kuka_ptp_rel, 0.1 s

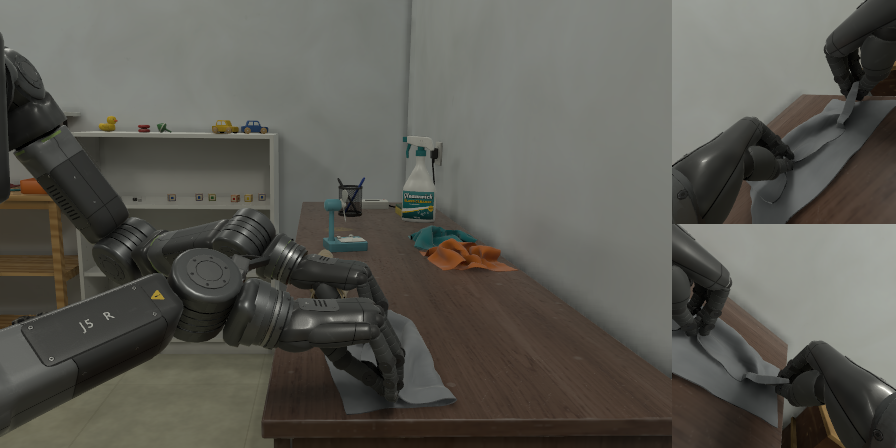R joints 37 29 -52 99 -11 -50 60, 594 -112 830, 52 6 -85, 84 10 53, 0, tips 14 43 124, 21 50 126, 5 47 126, -12 47 122, -28 49 109. L joints 30 14 -40 93 -6 -48 37, 593 42 821, 47 -12 -87, -85 21 -48, 0, tips 14 -41 126, 22 -53 126, 3 -51 126, -13 -47 122, -28 -49 109. Torso joints 277. Base. Camera 519 -664 1108, 4 98 -18, 100 -3 1

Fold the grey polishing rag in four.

R: PTP_REL {A1 -0.13, A2 -0.01, A3 0.03, A4 0.14, A5 -0.34, A6 -0.01, A7 0.07}
L: PTP_REL {A1 -0.12, A2 0.09, A3 0.02, A4 0.29, A5 0.00, A6 -0.13, A7 0.00}
